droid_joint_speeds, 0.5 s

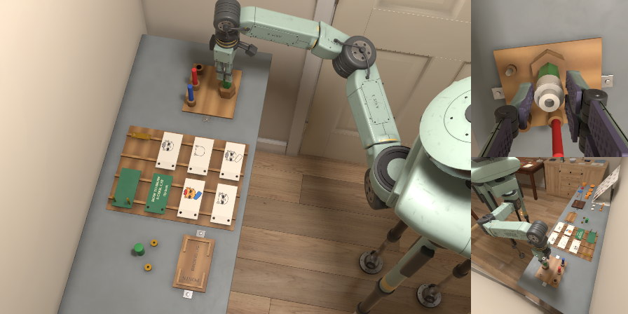R joints 54 103 -78 76 -80 105 -167, 788 -150 128, 0 0 -100, -20 98 0, 32. Torso joints 549. Base. Camera 313 731 1579, 20 -40 -90, -88 -47 2

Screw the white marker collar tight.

[0.00, 0.00, 0.00, 0.00, 0.00, 0.00, 0.00, 1.00, 0.000, 0.000, 0.000, 0.000]
